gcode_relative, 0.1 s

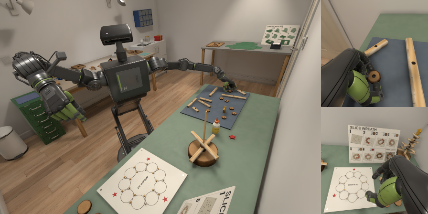R 519 -297 379, 1 43 -90, 100 0 1, 18, tips 15 23 124, 15 70 125, 6 43 75, -10 40 66, -21 39 60. L 282 786 8, 40 -23 -89, -50 -87 0, 16, tips 17 -24 106, 18 -66 108, 6 -43 71, -10 -40 63, -22 -40 57. Base. Camera 1044 -236 671, -76 35 -55, 47 88 -9

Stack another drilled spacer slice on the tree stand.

T1 G91 G1 X0.0 Y0.0 Z0.0 A0.0 B0.0 C0.0 S17.9
T2 G91 G1 X5.3 Y-8.8 Z12.1 A-0.1 B0.0 C-0.5 S14.7
